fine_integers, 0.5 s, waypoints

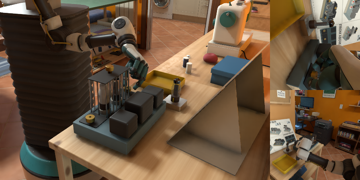R 505 -367 848, -18 -65 -74, 96 -27 0, 12, tips 15 28 124, 15 67 126, 6 43 74, -10 40 66, -22 39 59. Base. Camera 703 -1124 1239, -21 86 -47, 97 24 2
50533,-36703,84825,20590,15595,-7884,1247,1464,2772,12436,1518,6712,12552,650,4326,7397,-990,4001,6589,-2155,3934,5941,0,0,0

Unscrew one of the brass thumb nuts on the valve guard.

49819,-40010,84737,20619,15621,-7873,1206,1482,2763,12437,1518,6612,12552,639,4333,7385,-999,4016,6590,-2125,3947,5950,-11,-11,0
